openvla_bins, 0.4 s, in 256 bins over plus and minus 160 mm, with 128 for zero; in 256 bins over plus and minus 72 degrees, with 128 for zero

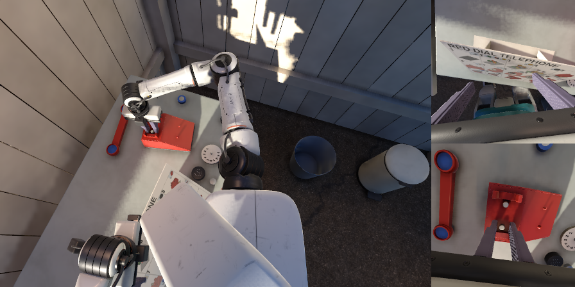R -259 -58 1044, 1 37 93, 99 10 -5, 26. L -192 287 686, 1 36 93, 3 -93 36, 128. Base. Camera 1058, -1 -36 -93

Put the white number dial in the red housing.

170 117 97 128 128 128 53 128 128 128 128 128 128 255 128 128 128
